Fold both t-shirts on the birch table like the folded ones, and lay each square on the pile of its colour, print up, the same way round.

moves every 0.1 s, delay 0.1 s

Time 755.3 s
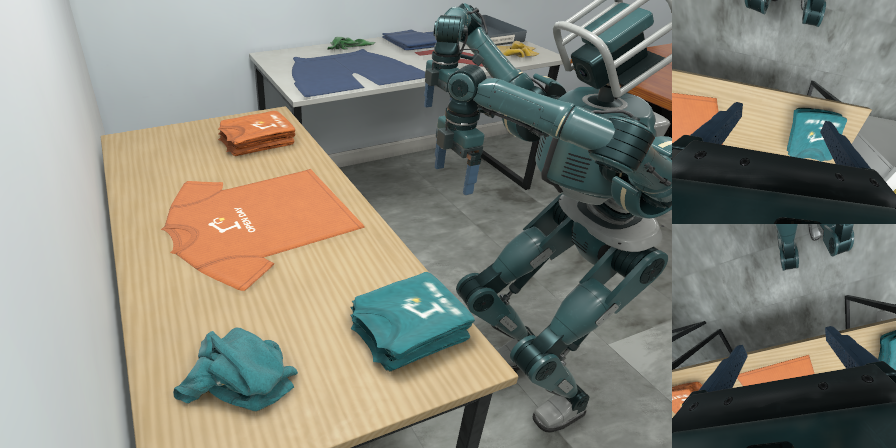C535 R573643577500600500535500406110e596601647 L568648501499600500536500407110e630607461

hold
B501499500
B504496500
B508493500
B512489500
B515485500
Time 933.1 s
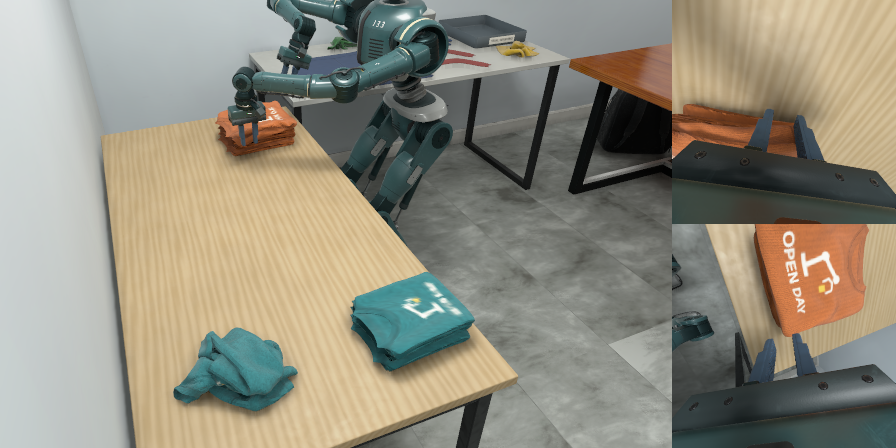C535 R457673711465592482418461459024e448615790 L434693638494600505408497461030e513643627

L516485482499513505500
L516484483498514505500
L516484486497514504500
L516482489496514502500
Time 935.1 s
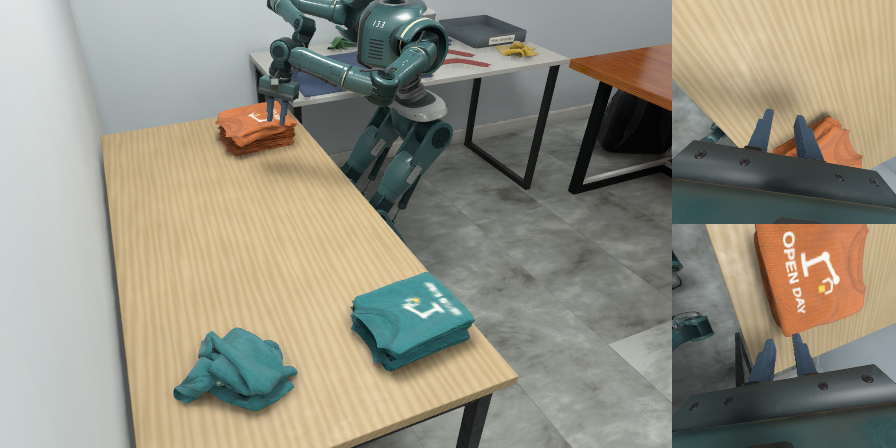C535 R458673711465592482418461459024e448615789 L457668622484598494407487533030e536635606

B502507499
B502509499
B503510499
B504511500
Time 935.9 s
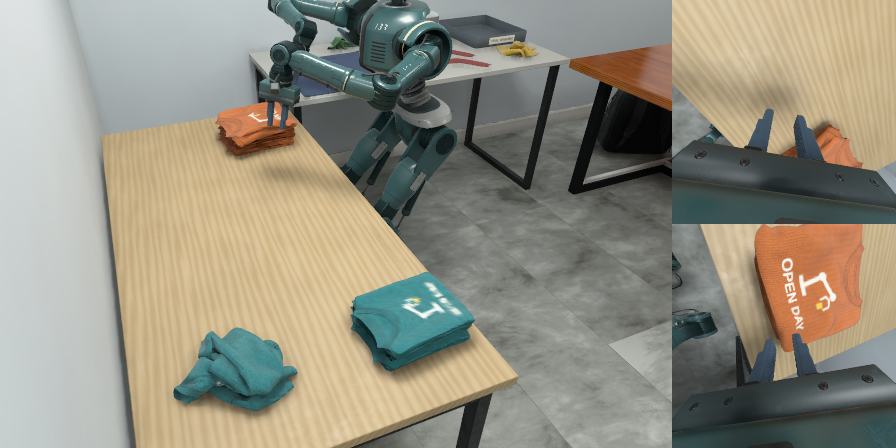C535 R459673702465592482418461459024e450615781 L458668613484598494407487534030e537635597

B506520498
B506522498
B507523499
B507525499
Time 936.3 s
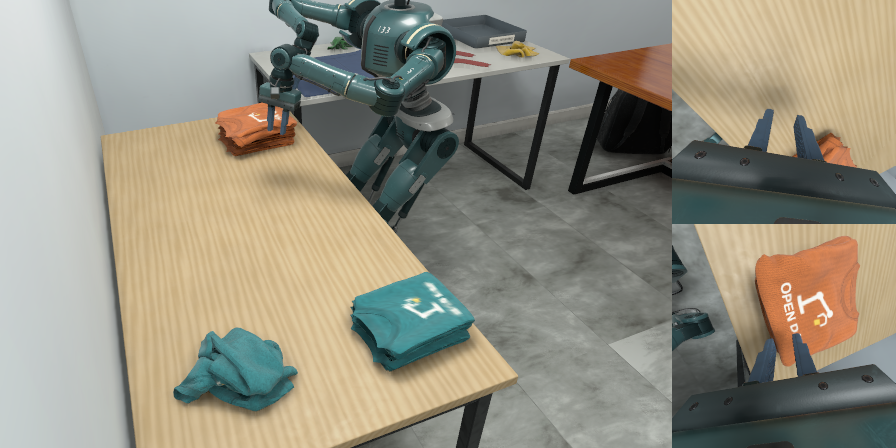C535 R461673692465592483417461459024e452615770 L460668602484599494407487534030e538635586

B507526498
B508527498
B509529498
B509530498
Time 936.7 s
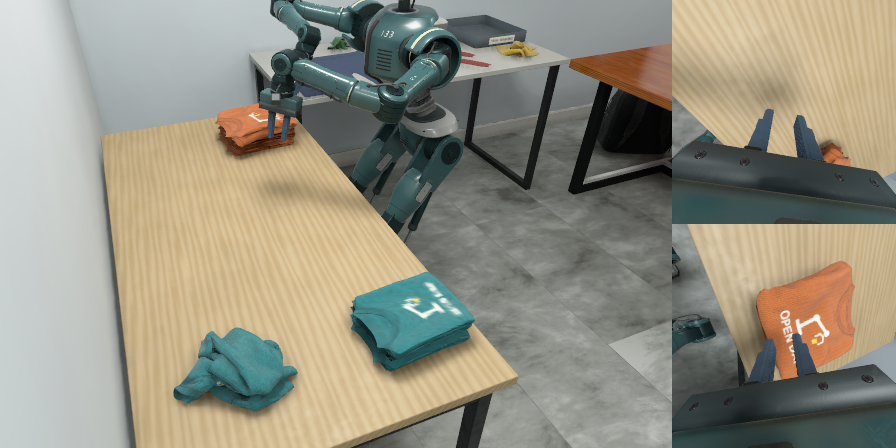C535 R463673680465592483417461460024e454615758 L461668591484599494407487535030e539635573

B509531498
B509532498
B509534497
B510535497
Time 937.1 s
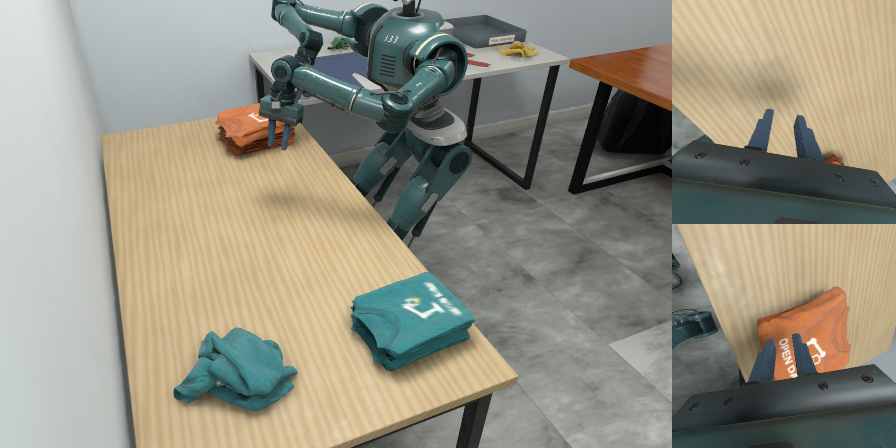C535 R465673668465592483417461460024e456615748 L463668579484599494407487535030e540635563

B510535498
B510536498
B511537497
B511538497
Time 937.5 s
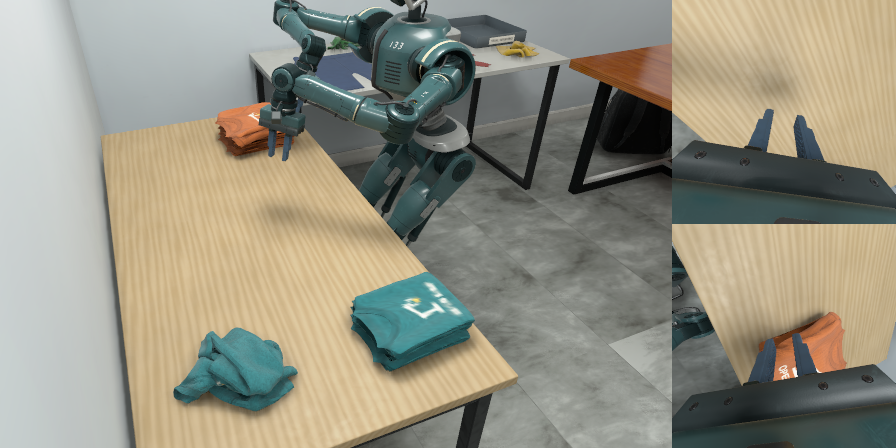C535 R468673650465592483417461461024e460615729 L465668561484598494408487536030e542635543

B511538497
B511539498
B511540498
B511540497
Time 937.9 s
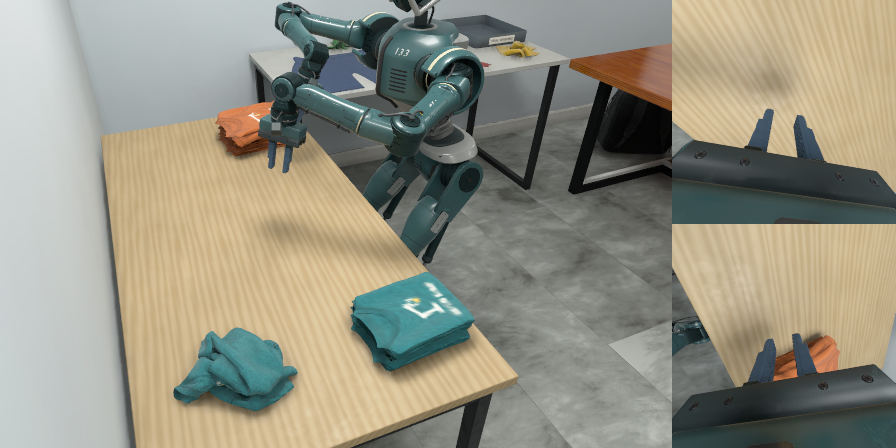C535 R470673633464592484416461462024e463615712 L466668544484599494408487537030e544635525

B512539497
B512540497
B512540497
B511540497
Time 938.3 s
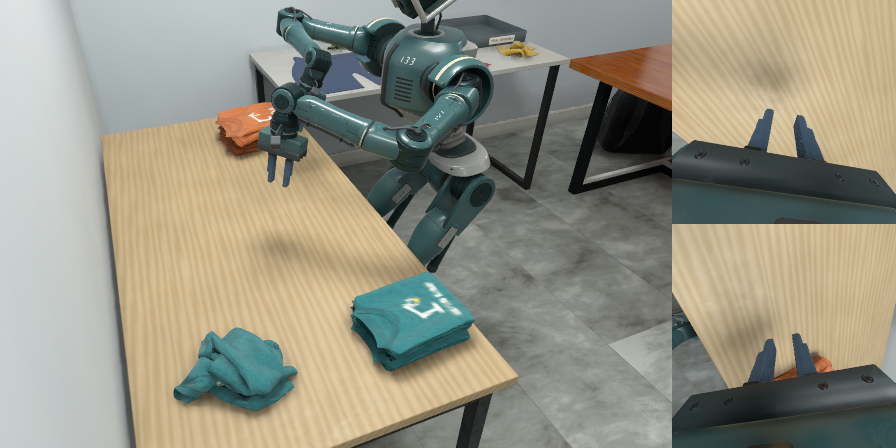C535 R472673618464592484416461462024e466615699 L468668529484599495408487538030e545635512

B511540498
B511540497
B512540497
B512540497
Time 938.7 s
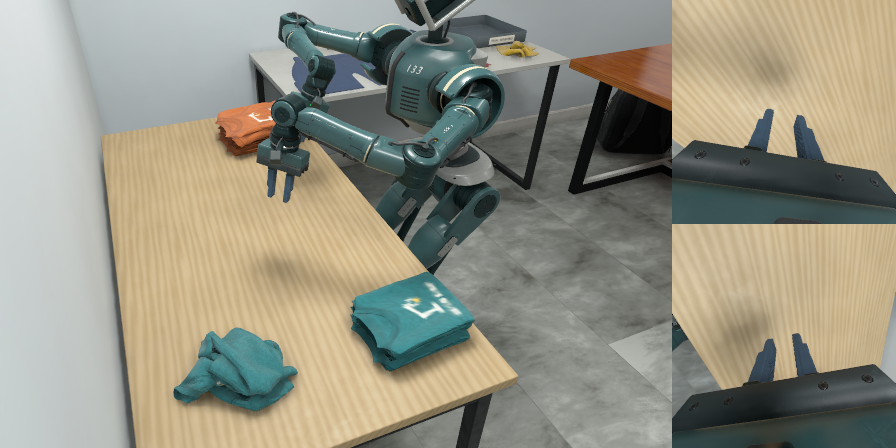C535 R475673601464592484416461463024e469615682 L469668512484599495409487538030e547635493

B511539498
B511538498
B511538497
B511538497
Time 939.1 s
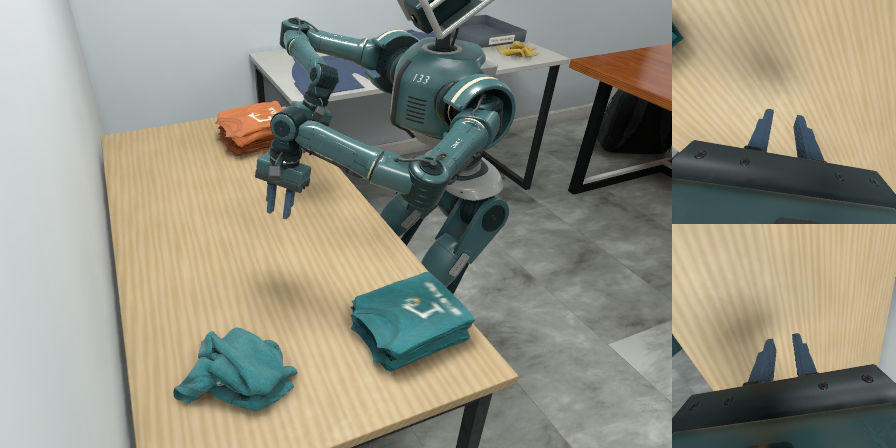C535 R477673582464592484415461464024e472615660 L471668493484599495409487539030e548635471

B510537497
B510536498
B510535498
B510534498
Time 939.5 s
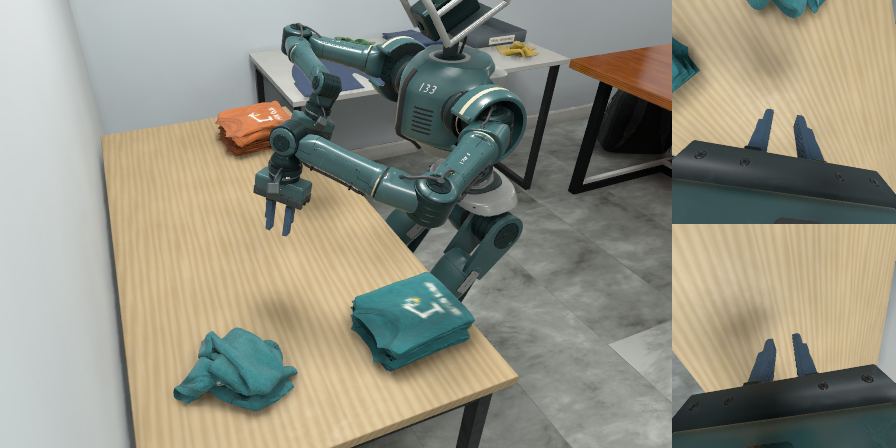C535 R479673566464592485415461465024e475615644 L472668477484599495409487540030e549635455

B510533497
B509532498
B509530498
B509529498
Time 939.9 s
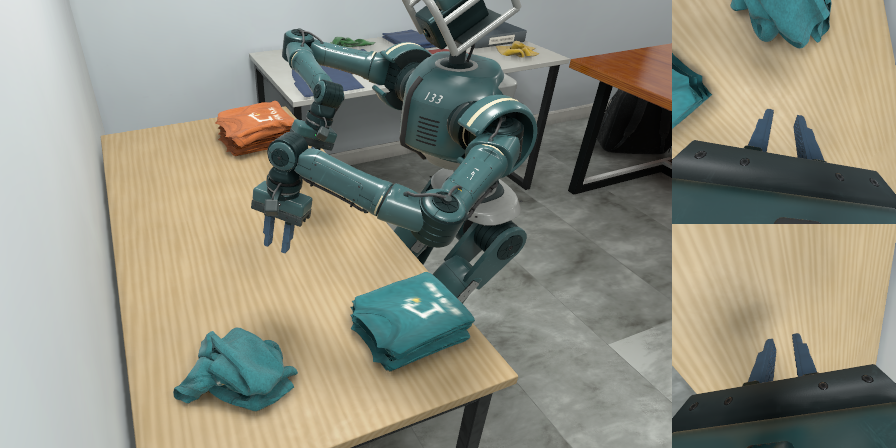C535 R480673552464592485415461465024e476615630 L473668463483599495410487540030e550635440

B508528498
B507527498
B507526498
B507524498
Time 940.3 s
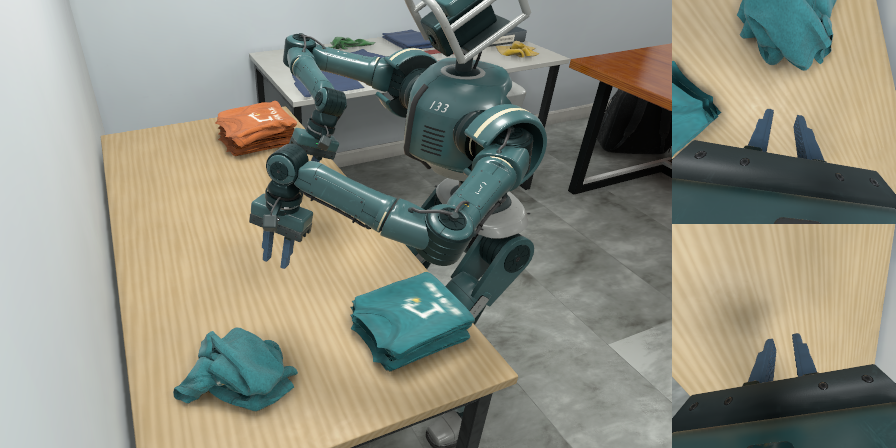C535 R481673540464592485415461466024e478615619 L473668451483598495410487541030e550635428

B507522499
B506521499
B505519499
B505518498
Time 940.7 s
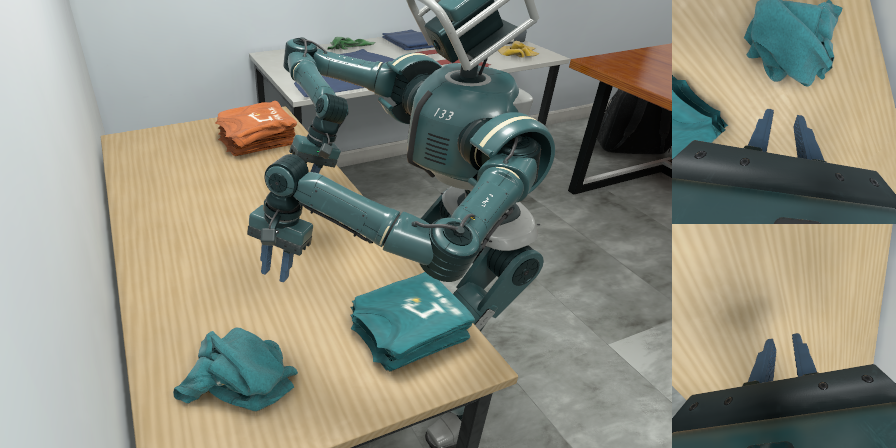C535 R482673531464592485415461466024e479615611 L474668442483599495410487541030e550635421

B505516499
B504514499
B504513499
B503511499
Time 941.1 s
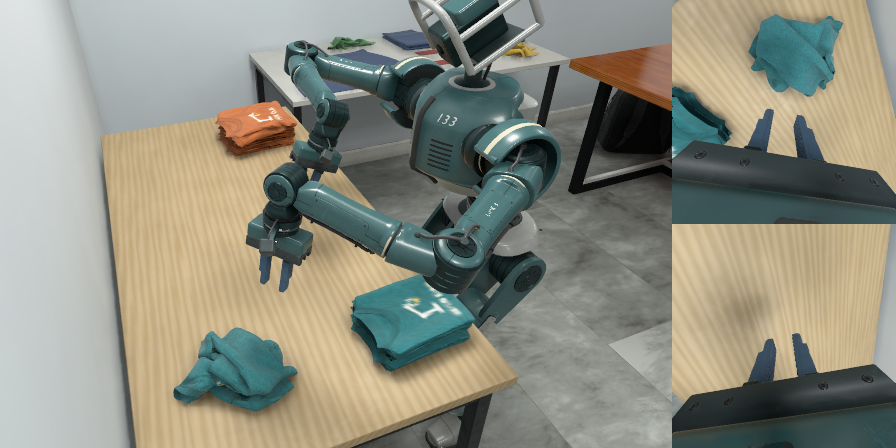C535 R483673524464592485414461466024e480615603 L474668435483598495410487542030e551635412

B502509500
B502507500
B502506499
B501504499
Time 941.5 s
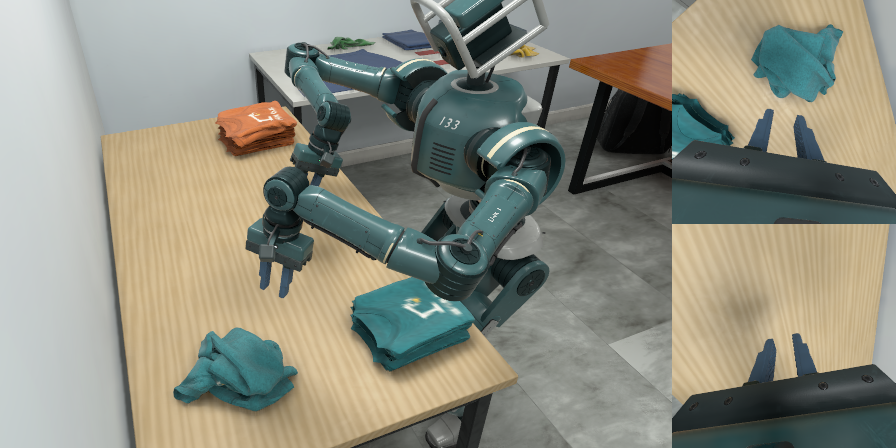C535 R483673521464592486414461466024e480615600 L474668432483598495410487542030e551635409

hold
hold
hold
hold
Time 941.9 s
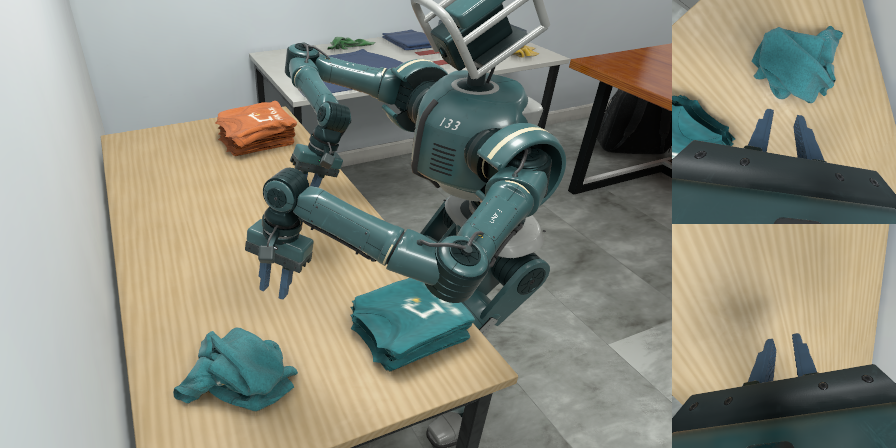C535 R483673521464592486414461466024e481615599 L474668432483599495410487542030e551635408

R499500498500499500506
R493503487498493502500
R486506474495487503500
R483508470494485503500
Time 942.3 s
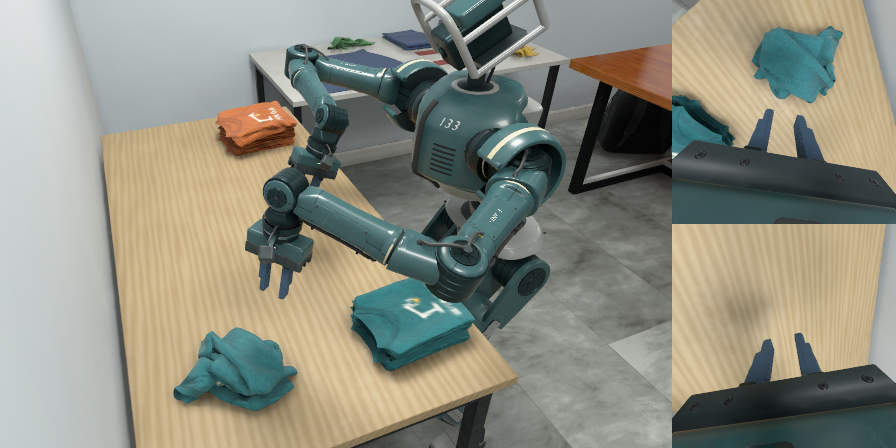C535 R480674515463591479419458459030e480617598 L474668432483598495410487542030e551635408

R482507469494484504500
R483507469494483504500
R484507469494483504500
R484507469494484504500
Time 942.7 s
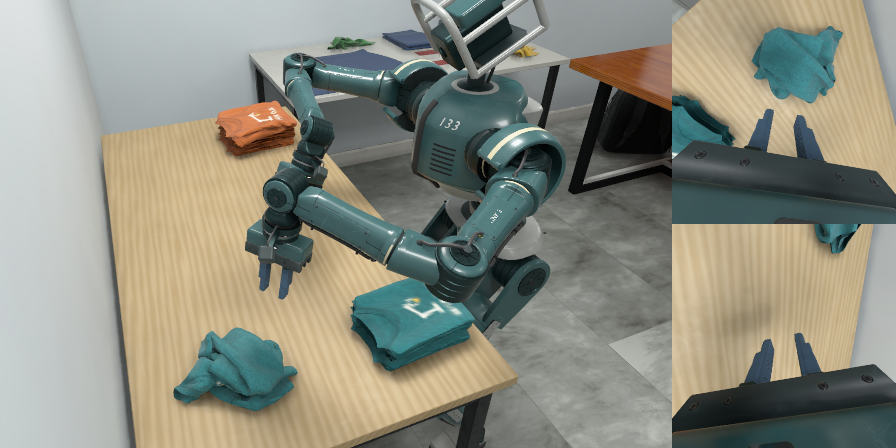C535 R472678501466586462434449445030e479622595 L474668432483598495410487542030e551635408

R484507469494484504500
R484507469494484504500
R483507470494484504500e498507489
R484507469494484504500
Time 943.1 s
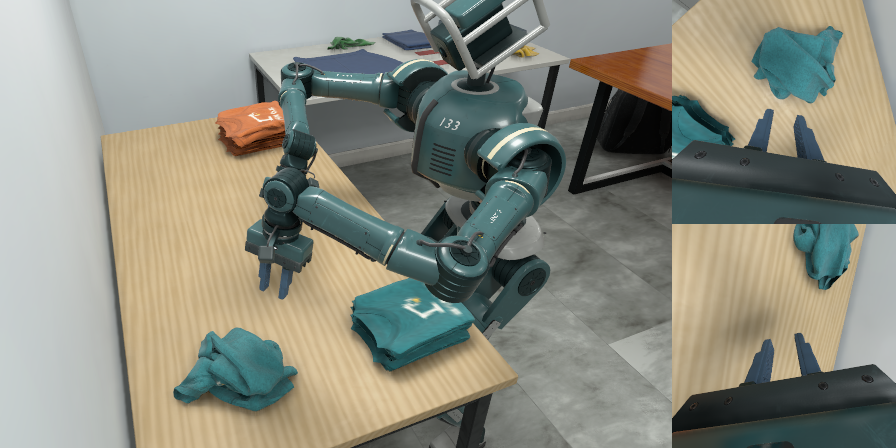C535 R465681487472580447451441436030e478626590 L474668432483598495410487542030e551635408

R484506469494484504500
R485506469494483504500
R485506470494483504500
R485506471494484504500
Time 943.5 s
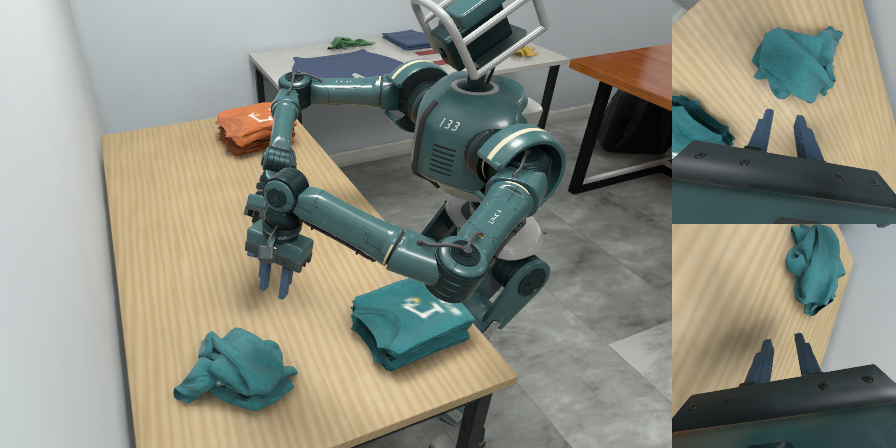C535 R458683474482574435472433431030e477631582 L474668432483598495410487542030e551635408

R486507471494484504500
R487508470494484504500
R487509470494485503500
R489513470495487503500
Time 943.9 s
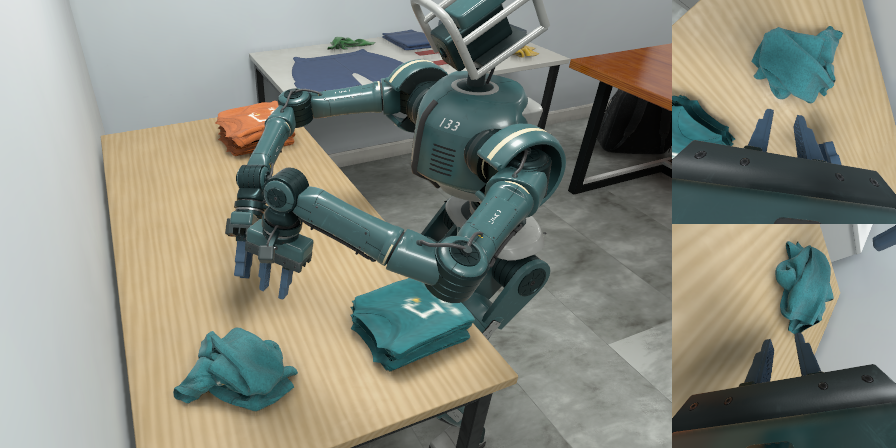C535 R453686462493568427490427433030e477637575 L474668432483598495410487542030e551635408

R492517470496489503500
R496521470498494502500
R498523472
R499515483
